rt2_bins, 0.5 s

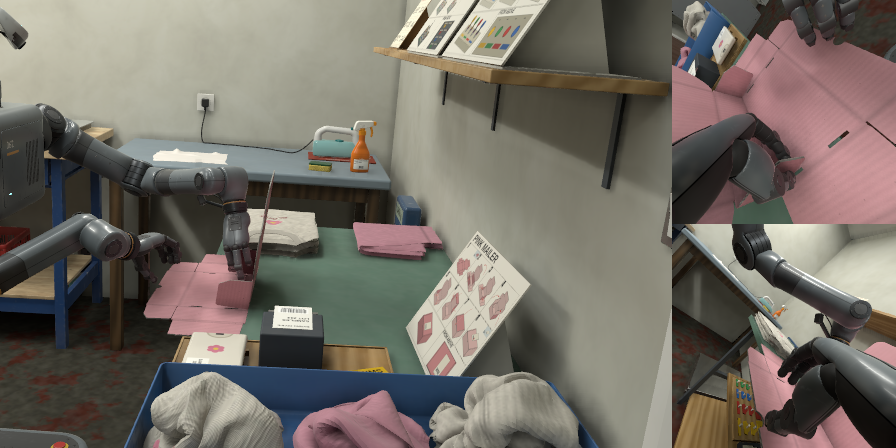R 450 -1 47, 33 42 -85, 31 80 51, 47, tips 17 15 124, 26 79 125, 6 79 124, -15 78 121. L 628 108 33, 20 31 -93, -9 95 29, 25, tips 17 -36 122, 24 -51 119, 6 -102 124, -13 -46 111. Base. Camera 848 -1641 626, 1 97 -26, 100 1 8

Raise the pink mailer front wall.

0 117 171 94 162 100 112 131 128 128 128 128 128 128 128 128 128 128 128 128 128 129 127 128 128 128 229 128 128 128 128 128 128 128 128 128 128 128 128 128 128 128
